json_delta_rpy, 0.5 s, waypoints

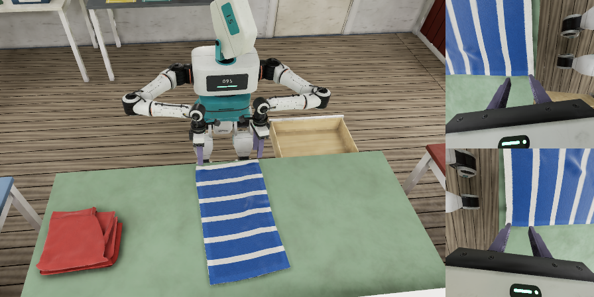R 433 -158 913, 18 0 -98, 98 -7 18, 49. L 416 122 914, 18 0 -98, -97 -14 -18, 51. Base. Camera 1432 -175 2125, -65 8 -75, 11 99 1

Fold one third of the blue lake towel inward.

{"right": {"position": {"x": -21.4, "y": -2.9, "z": -92.2}, "rotation": {"roll": -0.1, "pitch": 7.4, "yaw": 6.0}, "grip": 0.37}, "left": {"position": {"x": -23.2, "y": -4.9, "z": -92.8}, "rotation": {"roll": 0.4, "pitch": 8.3, "yaw": -3.5}, "grip": 0.37}, "base": {"forward": -0.1, "left": 0.0, "turn_left": 0.0}}
